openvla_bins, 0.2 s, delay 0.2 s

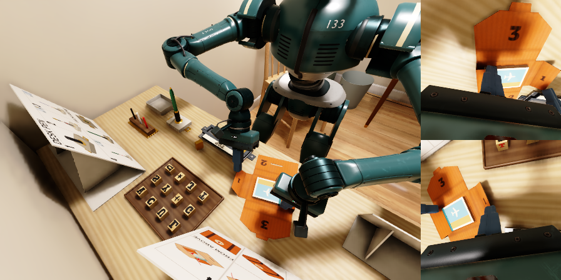R 85 84 640, 2 94 34, -79 -19 58, 0. L 203 175 560, 0 50 86, -85 -45 26, 0. Base. Camera 570, -8 -69 -72

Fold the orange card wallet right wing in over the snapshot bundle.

133 134 131 121 136 119 1 128 128 128 128 128 128 0 128 128 128
